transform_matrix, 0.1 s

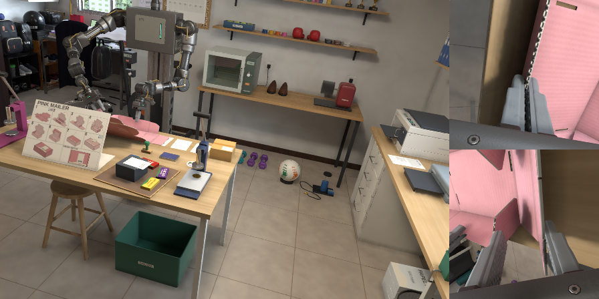R 521 -165 101, 5 61 -79, 7 -79 -61, 41. L 470 65 61, 32 -1 -95, 95 -6 32, 3. Base. Camera 2468 926 914, -90 -12 -42, -19 97 13
right matrix: 0.996 0.071 0.053 0.521 0.024 -0.790 0.612 -0.165 0.086 -0.609 -0.789 0.101; gripper: 0.041
left matrix: 0.060 0.947 0.316 0.470 0.998 -0.060 -0.010 0.065 0.009 0.316 -0.949 0.061; gripper: 0.003
base: 0.000 0.000 0.000

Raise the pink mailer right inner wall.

right matrix: 0.999 0.018 0.035 0.526 0.000 -0.883 0.470 -0.124 0.040 -0.470 -0.882 0.120; gripper: 0.040
left matrix: 0.078 0.948 0.308 0.471 0.997 -0.077 -0.016 0.064 0.008 0.308 -0.951 0.060; gripper: 0.000
